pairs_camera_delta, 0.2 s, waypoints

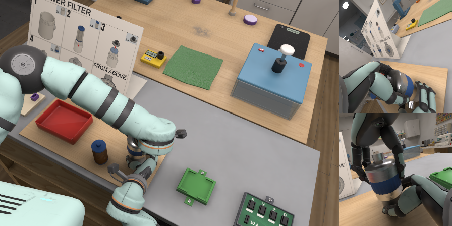R -95 127 845, -43 -30 85, 89 -29 34, 44, tips 14 10 104, 19 67 105, 4 68 105. L -90 86 798, -10 61 78, 57 68 -46, 52, tips 13 -7 105, 18 -71 106, 3 -72 105. Base. Camera 778, 10 -62 -78

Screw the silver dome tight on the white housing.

R: position x=+1 y=+1 z=+1 rotation rx=-0.3 ry=+0.0 rz=-0.1 grip=-15 thumb thumb_x=+1 thumb_y=+34 thumb_z=-10 index index_x=-2 index_y=-22 index_z=-5 middle middle_x=+0 middle_y=-10 middle_z=-2 | L: position x=+0 y=+1 z=+1 rotation rx=-3.2 ry=+17.3 rz=+21.8 grip=-15 thumb thumb_x=+1 thumb_y=-33 thumb_z=-7 index index_x=-1 index_y=+21 index_z=-3 middle middle_x=+1 middle_y=+12 middle_z=-2 | base forward=+0 left=+0 turn_left=+0.0
